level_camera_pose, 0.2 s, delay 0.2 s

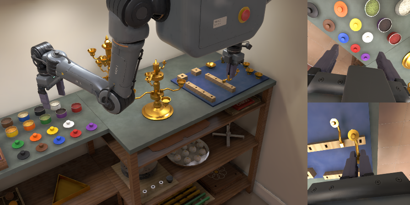R 347 792 1406, -2 100 -1, 62 1 -79, 11. L -435 728 1134, 0 100 0, 36 0 93, 94. Base. Camera 898, -2 56 83, 100 3 0
R587698601498600499562501421011 L391682534500600500536500593094 B500500500

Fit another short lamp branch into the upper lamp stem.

R565683595498600499584501445000
